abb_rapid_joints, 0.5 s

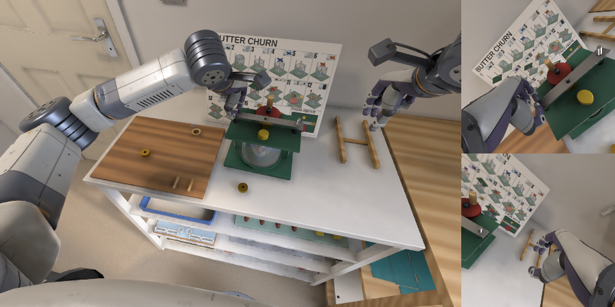R joints 133 53 -122 119 78 -67 72, 531 -222 232, 0 0 -100, 100 -8 0, 36, tips 15 22 124, 23 72 126, 6 72 125, -10 41 66, -21 39 59. L joints 73 35 -63 110 51 -89 53, 568 94 163, 0 0 -100, -98 21 0, 3, tips 17 -33 107, 19 -59 108, 6 -44 66, -10 -42 59, -22 -41 54. Torso joints 644. Base. Head 12 51. Camera 125 16 531, 62 13 -77, 21 -98 0
T_ROB_R: MoveAbsJ [132.6,53.0,-122.2,118.9,77.9,-66.7,71.6], vmax, fine, tool0;
T_ROB_R: g_MoveTo 35.5;
T_ROB_R: Set_thumb [14.9,21.6,124.5];
T_ROB_R: Set_index [23.3,72.0,125.5];
T_ROB_R: Set_middle [5.9,72.2,125.4];
T_ROB_R: Set_ring [-9.7,40.5,65.9];
T_ROB_R: Set_little [-21.1,39.0,59.3];
T_ROB_L: MoveAbsJ [72.9,35.4,-63.1,110.2,51.3,-88.7,52.8], vmax, fine, tool0;
T_ROB_L: g_MoveTo 3.4;
T_ROB_L: Set_thumb [17.5,-33.1,106.6];
T_ROB_L: Set_index [18.7,-58.5,107.9];
T_ROB_L: Set_middle [6.1,-44.5,66.2];
T_ROB_L: Set_ring [-9.6,-42.1,59.0];
T_ROB_L: Set_little [-21.6,-41.1,53.5];
Set_torso [644.5];
Set_base [0.0,0.0,0.0];
Set_head [11.9,50.6];

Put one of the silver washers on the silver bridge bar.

T_ROB_R: g_MoveTo 36.0;
T_ROB_R: Set_thumb [15.0,21.7,124.5];
T_ROB_R: Set_index [23.3,72.1,125.5];
T_ROB_R: Set_middle [5.9,72.3,125.4];
T_ROB_R: Set_ring [-9.7,40.6,66.0];
T_ROB_R: Set_little [-20.9,39.1,58.6];
T_ROB_L: MoveAbsJ [72.5,35.5,-63.3,110.4,50.8,-88.4,53.0], vmax, fine, tool0;
T_ROB_L: g_MoveTo 10.9;
T_ROB_L: Set_thumb [17.5,-27.1,107.3];
T_ROB_L: Set_index [18.5,-64.8,108.2];
T_ROB_L: Set_middle [6.1,-44.6,65.7];
T_ROB_L: Set_little [-21.4,-41.1,53.6];
Set_base [0.0,-0.1,0.0];
